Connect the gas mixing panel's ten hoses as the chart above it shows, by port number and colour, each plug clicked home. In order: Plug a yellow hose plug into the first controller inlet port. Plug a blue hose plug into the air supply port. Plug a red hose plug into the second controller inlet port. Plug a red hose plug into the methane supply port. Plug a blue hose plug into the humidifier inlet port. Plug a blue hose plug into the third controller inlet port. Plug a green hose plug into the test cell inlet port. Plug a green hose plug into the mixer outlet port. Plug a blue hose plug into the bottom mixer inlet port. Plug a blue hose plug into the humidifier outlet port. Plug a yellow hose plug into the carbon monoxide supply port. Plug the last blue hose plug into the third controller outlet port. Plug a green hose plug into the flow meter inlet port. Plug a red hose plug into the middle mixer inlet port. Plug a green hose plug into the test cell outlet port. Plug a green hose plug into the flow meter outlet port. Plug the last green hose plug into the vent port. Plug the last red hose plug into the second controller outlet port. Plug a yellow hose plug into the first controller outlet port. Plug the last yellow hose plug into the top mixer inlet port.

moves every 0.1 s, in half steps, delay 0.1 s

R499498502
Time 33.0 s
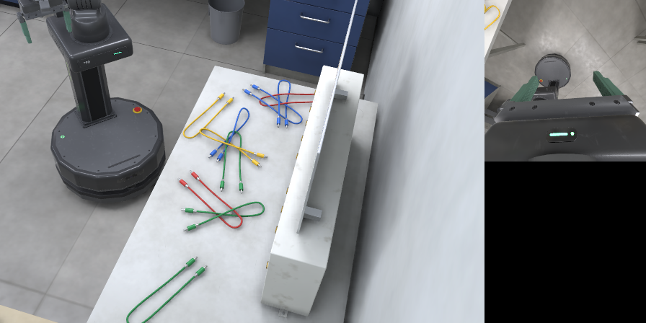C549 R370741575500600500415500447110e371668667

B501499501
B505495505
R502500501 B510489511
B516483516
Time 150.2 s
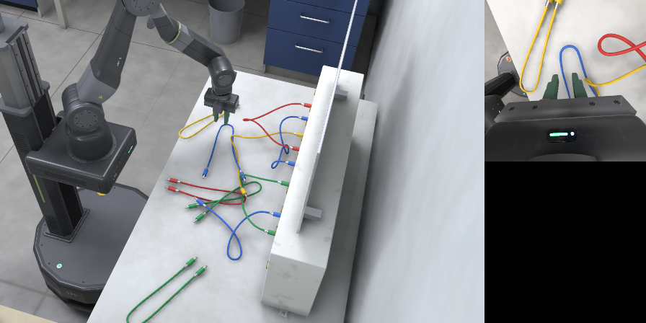C549 R501827577503600506592500461026e440697570

R493492477506556496500
R493494470506564496500
R492494468506566496500
R491496465504566495500
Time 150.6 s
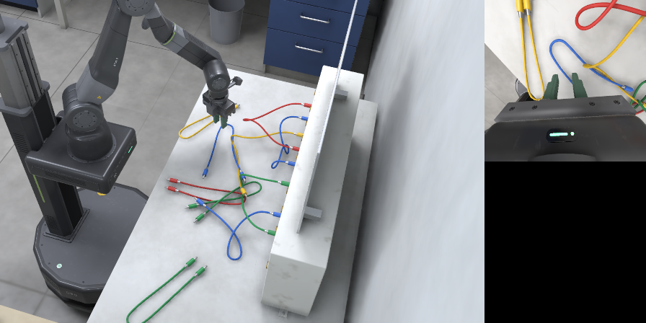C549 R500826572508599508569500428026e437695567

R492498463502566494500
R492500461503566492500
R493500459503566492500
R491500459503566492500
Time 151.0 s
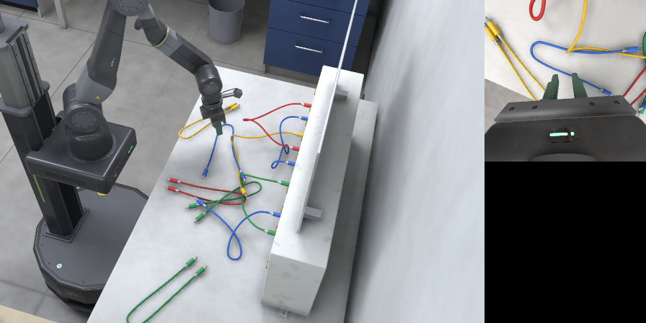C549 R498826564516599504525500403026e434693564

R491502459500568494500
R491502459498568493500
R491502459498566493500
R490504456496566492500
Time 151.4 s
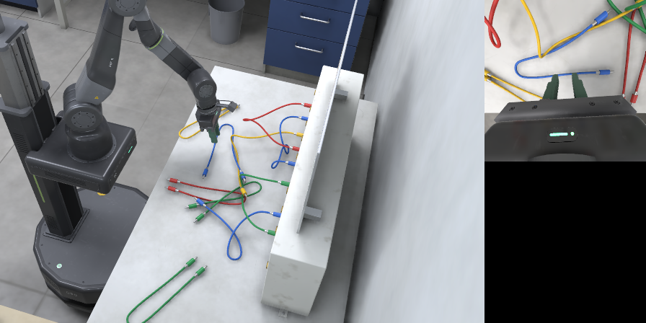C549 R496826554521598493468500405026e433692562

R490504456496568492500
R489504458496568492500
R487506457496568494500
R487506457495568496500
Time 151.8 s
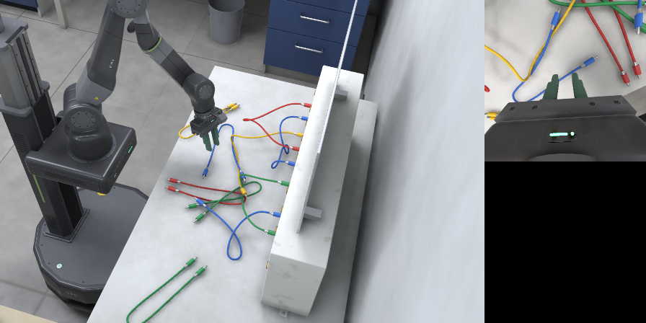C549 R494827546519596481430500429026e434693562

R487506459493568495500
R486506461493566495500
R487506464492566497500
R486508468492566497500
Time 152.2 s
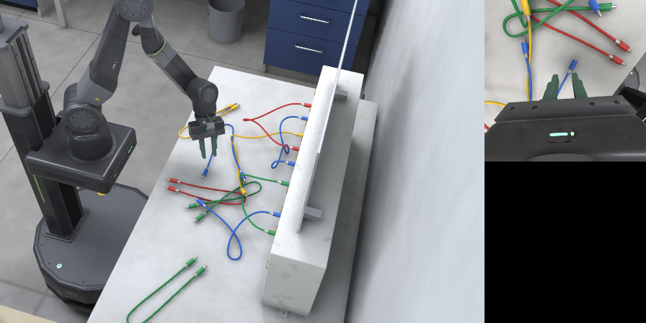C549 R491829537509595469404500473026e438695561

R488508475494558500500
R489506482494550500500
R491504489496536501500
R494504494497524501500
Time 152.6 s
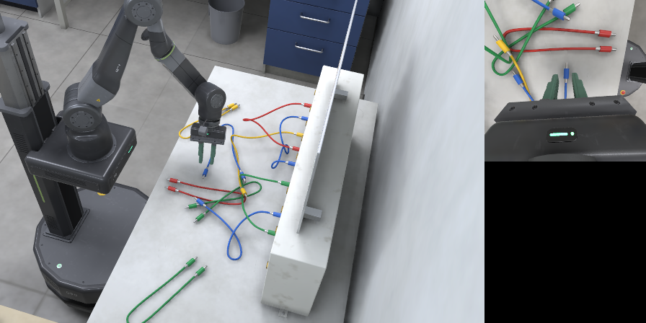C549 R489831532494593464401500515026e444698560

R497502497498512499500
hold
hold
hold
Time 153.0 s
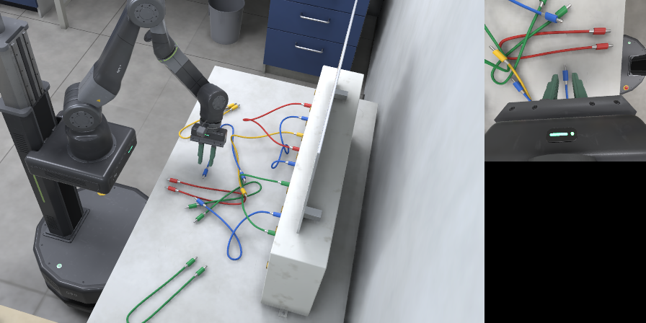C549 R488831531492593463403500523026e446699560

R498514499500502500500
R498530499
R498538499500502500500
R498538499
R498532499500502500500
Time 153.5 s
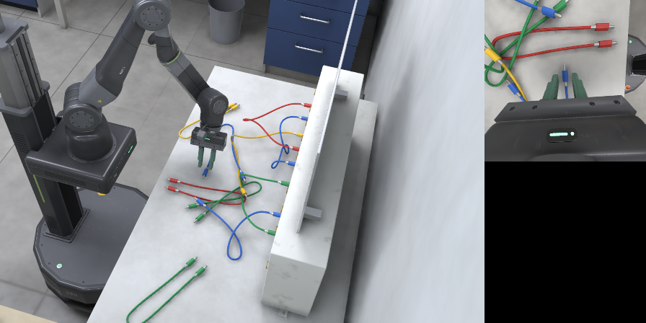C549 R488837531491593463403500524026e451702561

R500522500
R500510500
hold
hold
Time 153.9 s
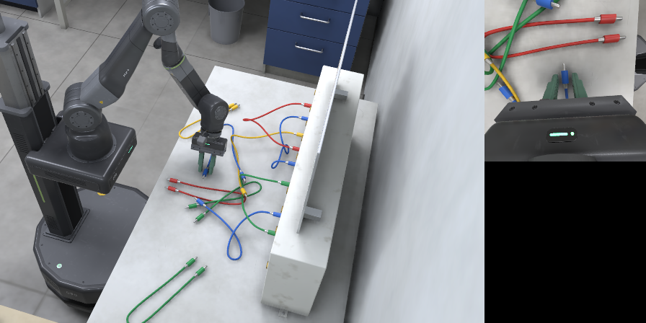C549 R489842531490593463403500525026e455705561

R498500499500500500474
hold
hold
hold
hold
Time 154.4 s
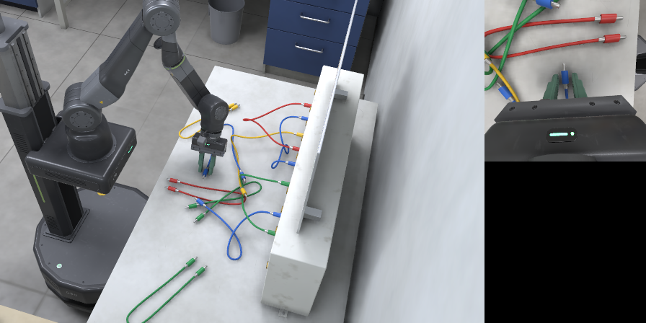C549 R489842531490592463403500525016e456706561

hold
hold
hold
R498482499501498498500
R498462499501492498500
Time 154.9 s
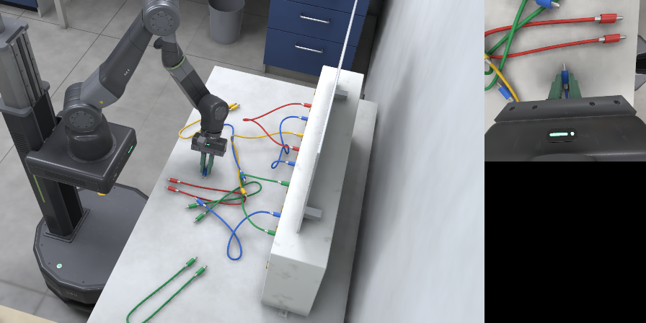C549 R489841531491593463403500524012e454705561

R496440499500478500500
R498424499499462502500
R498406499500448500500
R500394500500440500500
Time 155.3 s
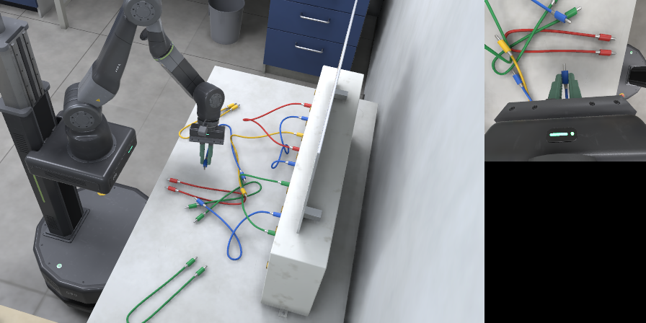C549 R489828531499593462400500503012e444698560

R499390502500436500500
R499390502498436499500
R501388504498436499500
R504386506499436502500
